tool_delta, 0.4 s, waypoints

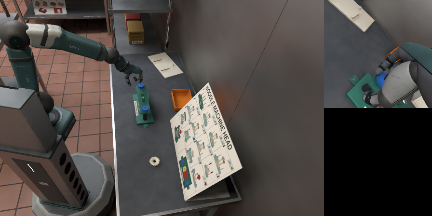R -95 773 892, 0 100 0, 91 0 41, 26, tips 15 19 124, 15 76 126, 6 44 74. Base. Camera 883, 5 73 68, 100 -7 0

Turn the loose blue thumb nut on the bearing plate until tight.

R490519505500500503499t500500500i500498500m500500500 B500500500
